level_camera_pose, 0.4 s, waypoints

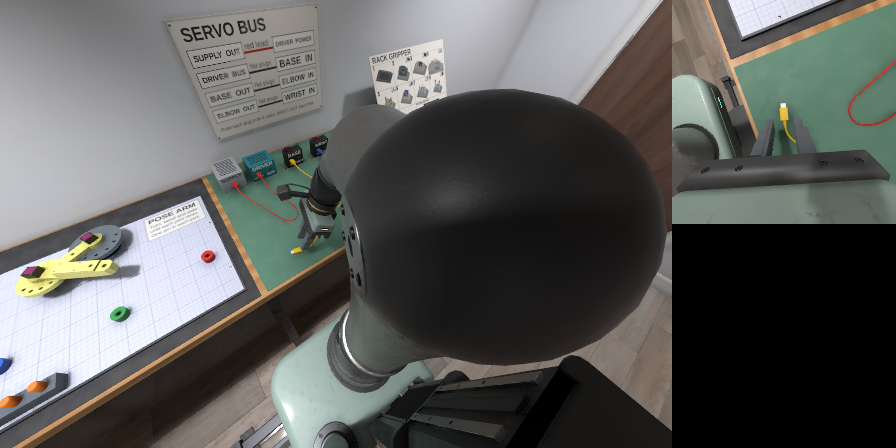R -84 478 327, -39 91 -13, -32 0 95, 27. Camera 526, 0 78 62, 100 0 0
R479619332461591487468500595027

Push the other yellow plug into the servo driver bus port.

R476627331462591486466500594027
